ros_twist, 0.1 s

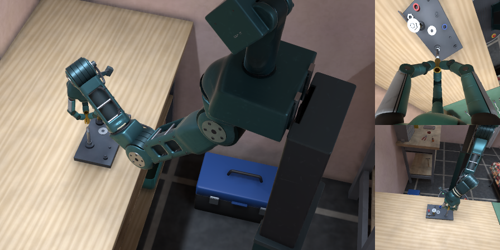R 536 -110 163, 0 0 -100, -59 81 0, 11, tips 0 -14 152, 12 7 152, -11 7 152. Base. Camera -150 828 1432, 24 -61 -75, -91 -42 5

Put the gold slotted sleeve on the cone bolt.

twist: {linear: {x: 0.003, y: 0.016, z: -0.052}, angular: {x: -0.18, y: 0.03, z: -0.01}}
gripper: {position: 0.000}
thumb: {thumb_x: 0.000, thumb_y: 0.000, thumb_z: 0.000}
index: {index_x: 0.000, index_y: 0.000, index_z: 0.000}
middle: {middle_x: 0.000, middle_y: 0.000, middle_z: 0.000}
cmd_vel: {linear: {x: 0.000, y: 0.000}, angular: {z: 0.00}}
